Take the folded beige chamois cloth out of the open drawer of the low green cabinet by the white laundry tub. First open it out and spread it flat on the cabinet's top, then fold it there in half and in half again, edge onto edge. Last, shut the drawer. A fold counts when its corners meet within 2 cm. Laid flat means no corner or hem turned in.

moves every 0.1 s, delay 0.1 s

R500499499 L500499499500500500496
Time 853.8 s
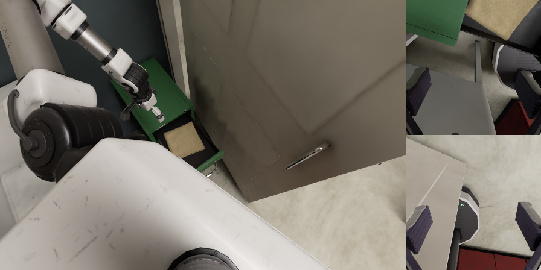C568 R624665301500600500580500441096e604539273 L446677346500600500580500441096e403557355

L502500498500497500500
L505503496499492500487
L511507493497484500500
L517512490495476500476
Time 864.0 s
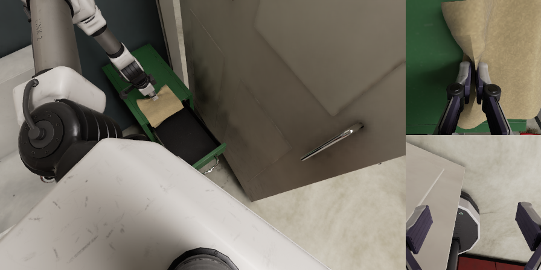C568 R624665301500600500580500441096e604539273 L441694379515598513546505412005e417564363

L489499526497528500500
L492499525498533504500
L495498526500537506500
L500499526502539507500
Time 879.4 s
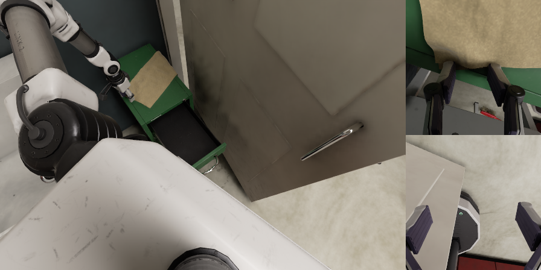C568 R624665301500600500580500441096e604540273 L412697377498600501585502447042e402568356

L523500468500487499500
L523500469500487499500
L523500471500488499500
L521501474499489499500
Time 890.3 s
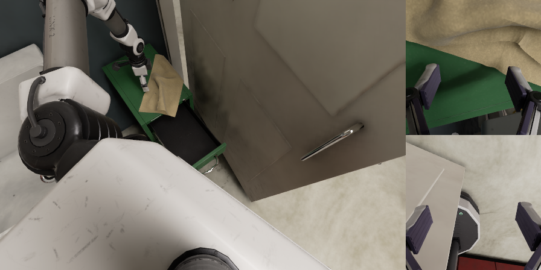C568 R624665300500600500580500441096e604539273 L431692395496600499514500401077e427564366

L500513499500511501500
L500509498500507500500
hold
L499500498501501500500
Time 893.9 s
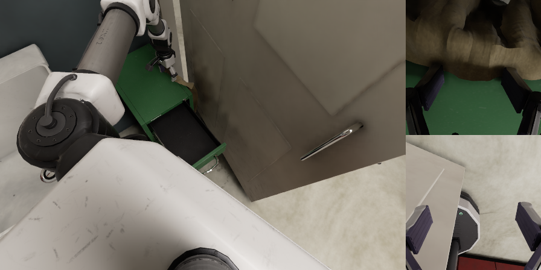C568 R623665301500600500580500441096e603539273 L455699411496600496572501431076e455579369

L500502499
hold
hold
hold
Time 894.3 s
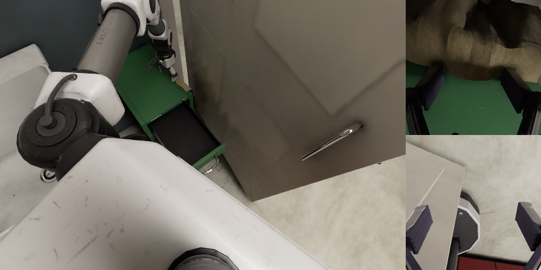C568 R623665301500600500580500441096e603539273 L455699411496600496572501431076e456579369

hold
hold
hold
hold
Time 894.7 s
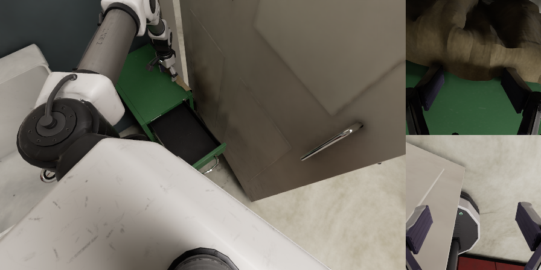C568 R624665301500600500580500441096e603539273 L455699411496600496572501431076e456579369

hold
hold
hold
hold
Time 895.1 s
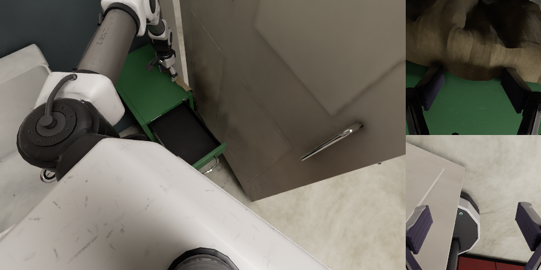C568 R623665301500600500580500441096e603539273 L455699411496600496572501431076e456579369

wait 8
L498502497
L496503495500500500504
L492503492
L488502489500499500504
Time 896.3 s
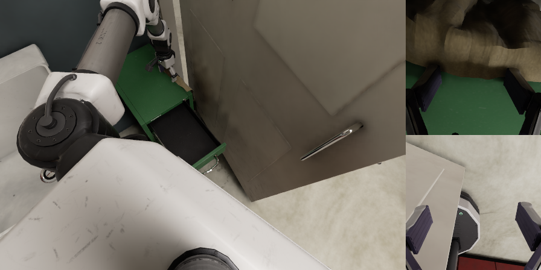C568 R623665301500600500580500441096e603539273 L454699410496600497572501431082e455579369

L483501485
L481501483
L478501481
L477500480
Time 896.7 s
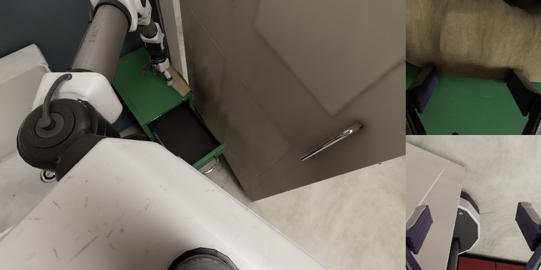C568 R623665301500600500580500441096e603539273 L448700405496600497573501432086e450576369

L477500480
L477500480499501501500
L477500480
L477500479500501500500
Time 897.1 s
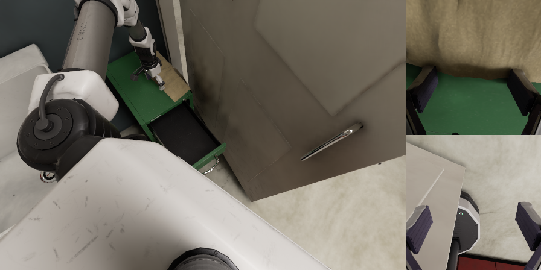C568 R623665301500600500580500441096e603539273 L439699398496600496572500431086e442573369

L477500479500501500500
L476500480500502501500
L476500480499502501500
L477500480499502501500
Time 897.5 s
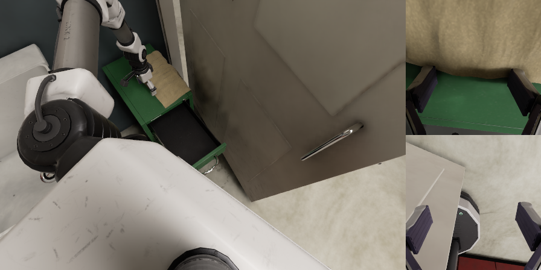C568 R624665301500600500580500441096e603539273 L431700391496600497571501430086e432571367

L477500480500502500500
L477499480500502500500
L477499479500502501500
L477499480500502501500
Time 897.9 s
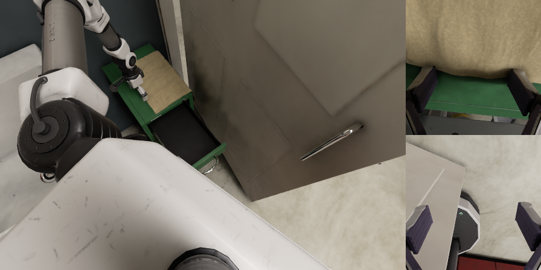C568 R624665301500600500580500441096e604539273 L422700384496600497569500428086e422570365

L478500480500502500500
L478499480499502500497
L480499481499502501509
L483499484
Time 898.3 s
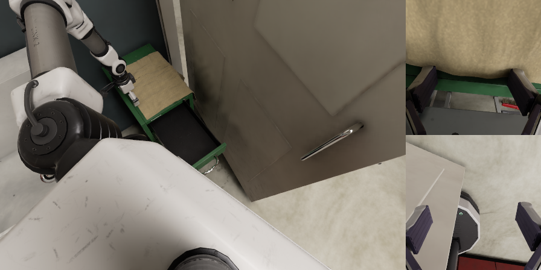C568 R624665301500600500580500441096e604539273 L413699378496600497567500426084e410569360

L488500488500501501500
L492500491
L495500494
L498499496500500500500
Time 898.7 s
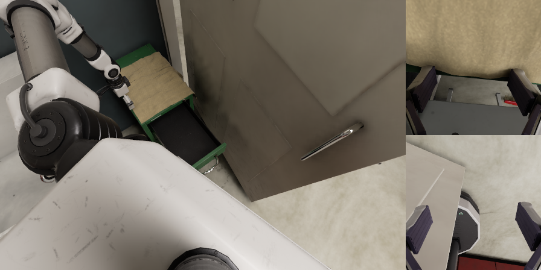C568 R624665301500600500580500441096e604540273 L409700374495600497566501425086e404569357

hold
hold
hold
hold
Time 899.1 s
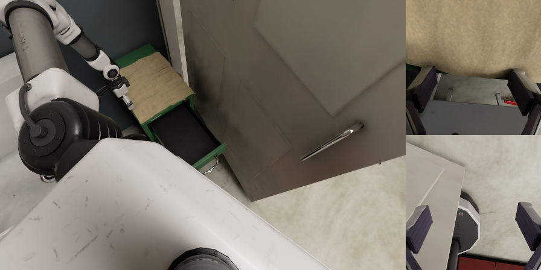C568 R624665301500600500580500441096e604539273 L408699374496600497566500425086e403569356

hold
hold
hold
hold
L499492500499500500497
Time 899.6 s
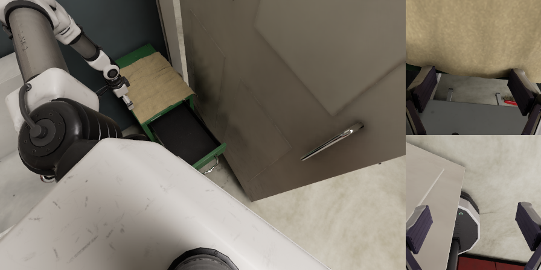C568 R624665301500600500580500441096e604539273 L408699374496600497566500425086e403569356

L499485504498501500496
L499478516
L499476530499502500500
L498478542500503501500
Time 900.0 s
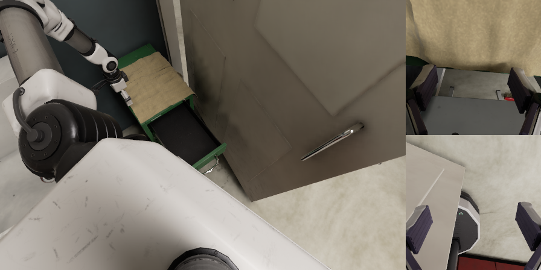C568 R624665301500600500580500441096e604539273 L408694378496600495565499424083e399567353

L497482547501504502500
L498487539
L499491527
L499495513500501500500
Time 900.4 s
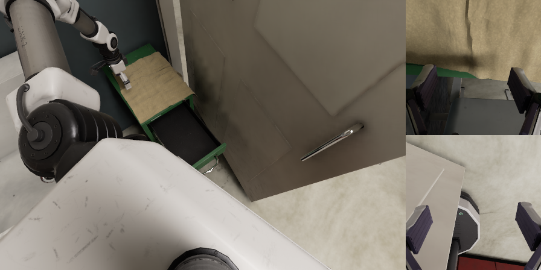C568 R624665300500600500580500441096e604539273 L407688395494600495562500422083e406565358

L500497504
hold
hold
hold
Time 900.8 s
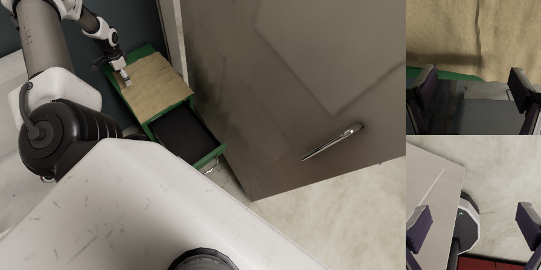C568 R624665300500600500580500441096e604539273 L407687398494600495562500421083e409565359

L502507495502504498497
L505517491503507497500
L507524489503509496500
L507524491503508496500
L504518495
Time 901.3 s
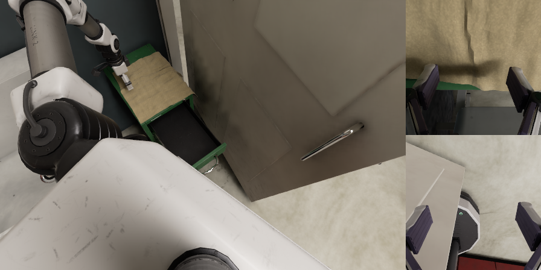C568 R624665301500600500580500441096e604539273 L409693395497600498555500417080e412568361

L501510497502502499500
L500503498
hold
hold
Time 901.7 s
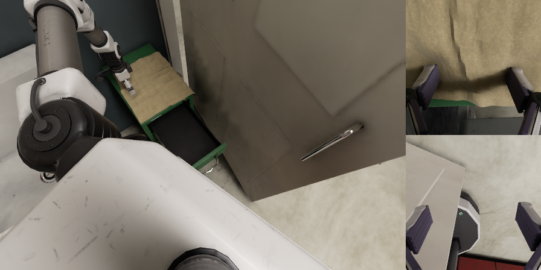C568 R624665301500600500580500441096e604539273 L409699394500600500551501414080e415573362

hold
hold
hold
L499500498500499500503
L498500498
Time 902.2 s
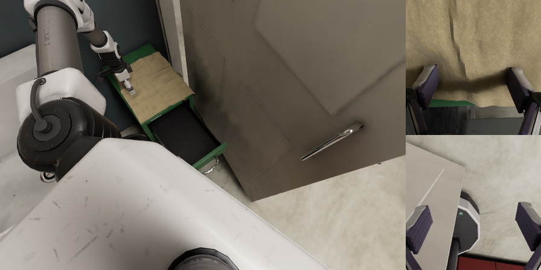C568 R624665301500600500580500441096e604539273 L409699394500600500551500414080e415573362

L496500496500499501504
L493500495500499501500
L491499493500498500500
L488499492500497500500
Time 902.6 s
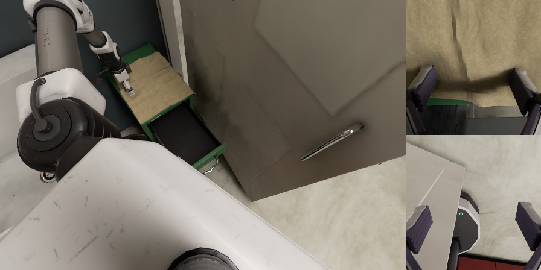C568 R624665301500600500580500441096e604539273 L408699394499600500553500415086e415573362

L487500492501497500500
L486500491500496500500
L487500491
L489499492500497501500
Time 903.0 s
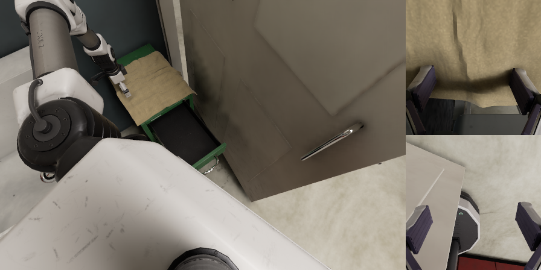C568 R624665301500600500580500441096e604539273 L403700391500600500556500417086e410573360

L492500494
L494500495
L496500496500499500500
hold
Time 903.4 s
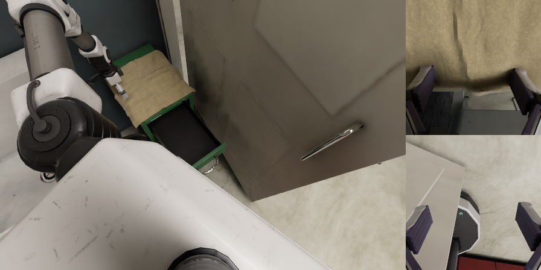C568 R624665301500600500580500441096e604540273 L400700389500600500558500419086e407573359

hold
hold
hold
L499493500500500501490
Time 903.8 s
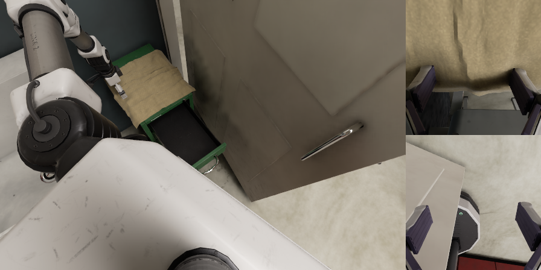C568 R624665301500600500580500441096e604540273 L399700389500600500559500419086e407573358

L497485503500500501490
L492478514501500502490
L486475524501500504466
L481477534501500506500
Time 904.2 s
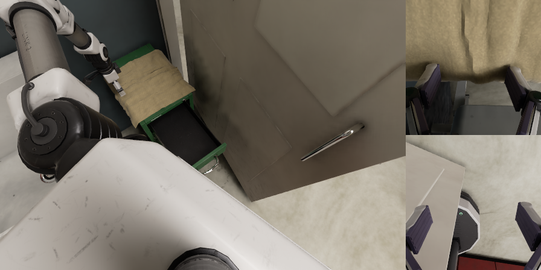C568 R624665300500600500580500441096e604539273 L398695391499600500559501419074e403570356

L482483532501499505500
L490492519
L497497505500500501500
hold
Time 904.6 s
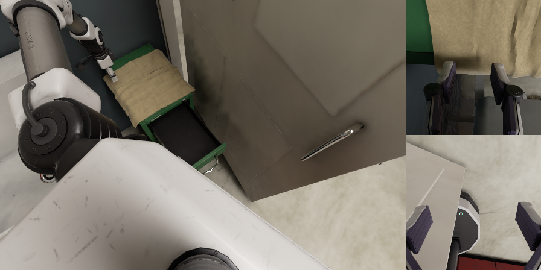C568 R624665300500600500580500441096e604539273 L391689403493600501559505420042e406570358

hold
L496500502500500499497
L490502508499500497490
L482506514499500497500
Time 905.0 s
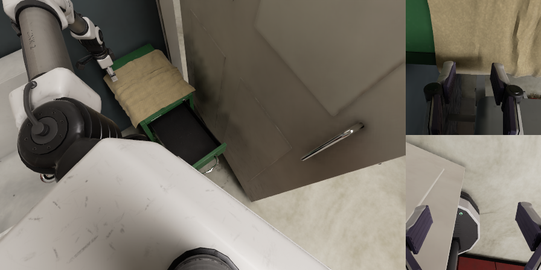C568 R624665301500600500580500441096e604539273 L391689404493600501559505419040e407571358

L479508518499500497500
L483510515500500497500
L491510509500500497500
L496509503500500497500
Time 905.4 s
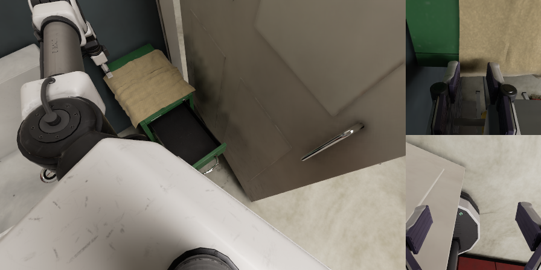C568 R624665300500600500580500441096e604539273 L383693410498600499559500419032e413585360

L499506500500500498497
L501503499
hold
hold
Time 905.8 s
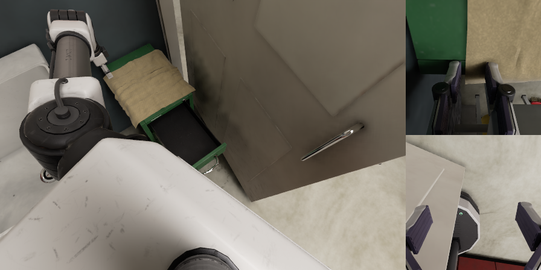C568 R624665300500600500580500441096e604539273 L383696411501600498559498419029e415594358

hold
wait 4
L500499498
hold
L501500497501500500495
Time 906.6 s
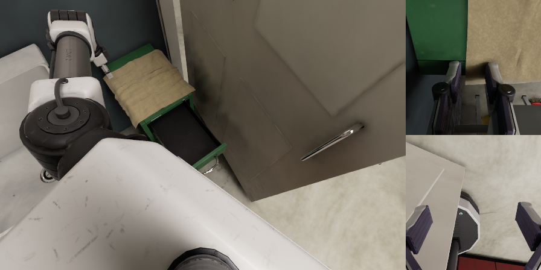C568 R624665300500600500580500441096e604539273 L382696411501600498559498419029e415594358

L502499496
L503499495501500500491
L503499496
L503499495502500502493
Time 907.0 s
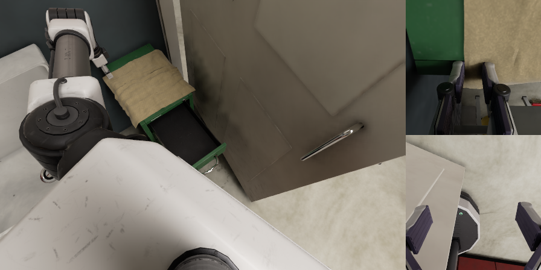C568 R624665301500600500580500441096e604539273 L383697411501600499559499419019e414592359

L503499495504500503500
L504499494504500503494
L504500494502500502494
L503500495
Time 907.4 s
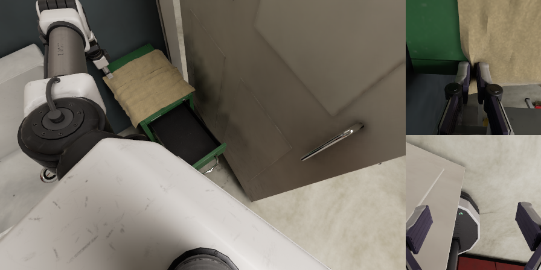C568 R624665301500600500580500441096e604539273 L384697409498600503559504419003e413586360

L502499496
hold
hold
L501499498
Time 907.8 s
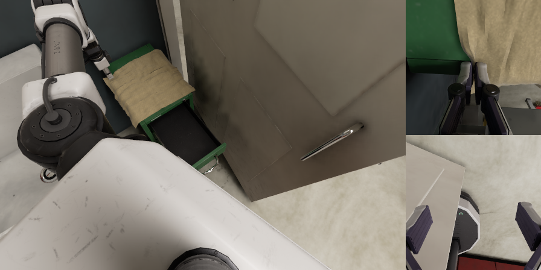C568 R624665301500600500580500441096e604539273 L385697408497600504559505419003e413584360

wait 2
L503493496499500501500
L507486492497500502500
L514474486494499505500
L518465481492499507500
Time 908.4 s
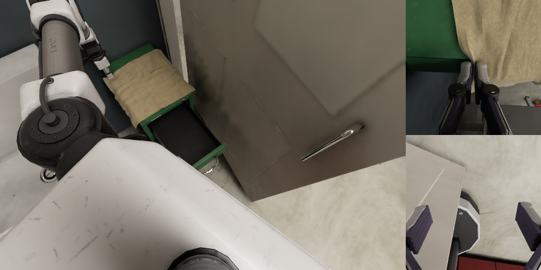C568 R624665300500600500580500441096e604539273 L386695407496600502559504419002e412580360

L523458479491500509500
L523456477490500509500
L524457474490500510500
L525459471490499510500
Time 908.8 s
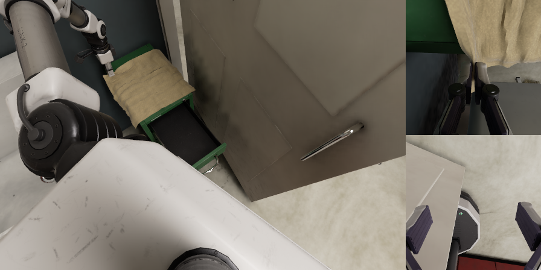C568 R624665300500600500580500441096e604539273 L394680400485599491559501419002e404564357

L527462470491499511500
L528465468492500511500
L528473465493500509500
L527483463493500507500
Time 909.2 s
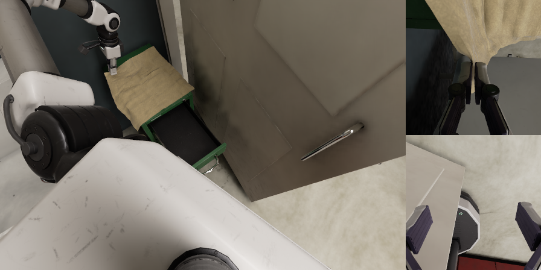C568 R624665301500600500580500441096e604539273 L406666389472594480559501419002e399555352

L526498460495499505500
L525510458
L521520460499499500500
L517526464501500497500
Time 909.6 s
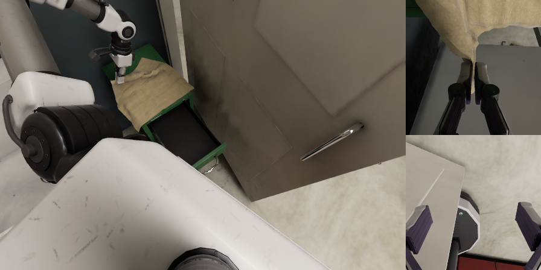C568 R624665301500600500580500441096e604539273 L416664375465590476559501419002e402552354

L512532469503500494500
L509536474505499491500
L506536479507499489500
L505533481508500488500
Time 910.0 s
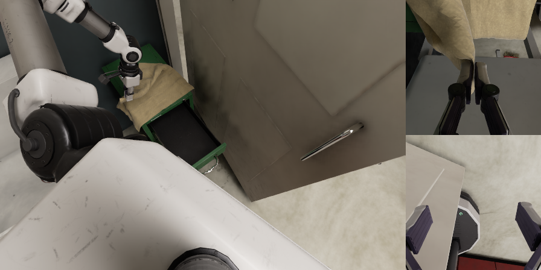C568 R624665301500600500580500441096e604539273 L422677363471593479559500419002e406556357

L505528482509500487500
L505521483509500487500
L504513487508500489500
L502507491506500492500
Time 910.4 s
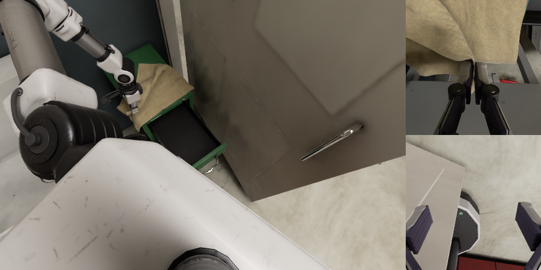C568 R624665301500600500580500441096e604539273 L424689356487599490559500419002e400563354

L501503496504500495500
hold
hold
hold
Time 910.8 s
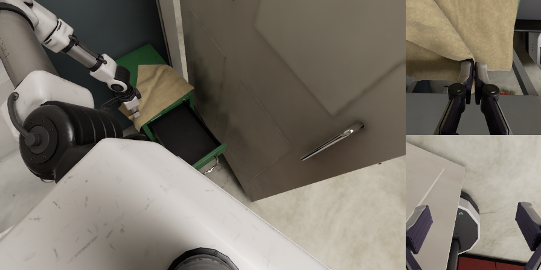C568 R624665301500600500580500441096e604540273 L425691354495600496559500419002e394566350

hold
hold
hold
L499499499
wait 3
L501499496500499500500
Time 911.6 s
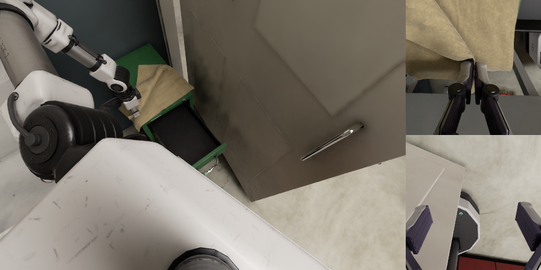C568 R624665301500600500580500441096e604539273 L425692354495600496559500419002e394566350

L503500493501497499500
L506501488501495499500
L507501485501495498500
L507501486501495498500
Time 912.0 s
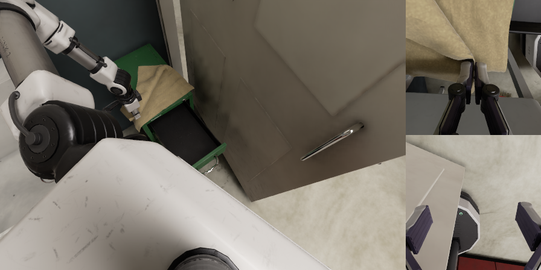C568 R624665301500600500580500441096e604540273 L426692351496600497563500422002e395567350

L505500489501496499500
L503500494
hold
hold
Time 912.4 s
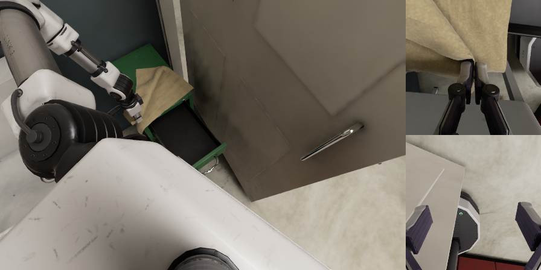C568 R624665301500600500580500441096e604539273 L428693348497600498566500425002e397567352

hold
L499497500
L498493504499500501500
L496487509498500503500
